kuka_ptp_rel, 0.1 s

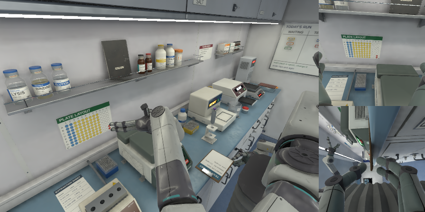R joints -39 8 19 107 113 -77 71, 250 -203 1, 50 87 0, 0 0 -100, 18, tips 0 -19 146, 12 17 147, -12 17 147. L joints 80 88 -69 127 -146 44 -26, 577 360 442, 98 0 -21, 0 -100 0, 126, tips 0 97 130, 12 -95 133, -12 -96 133. Torso joints 392. Camera 80 691 811, 62 -63 -47, -71 -70 1

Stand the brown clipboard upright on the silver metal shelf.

R: PTP_REL {A1 0.45, A2 -0.43, A3 -1.11, A4 0.34, A5 -0.92, A6 1.01, A7 0.31}
R: GRIP(19.1)
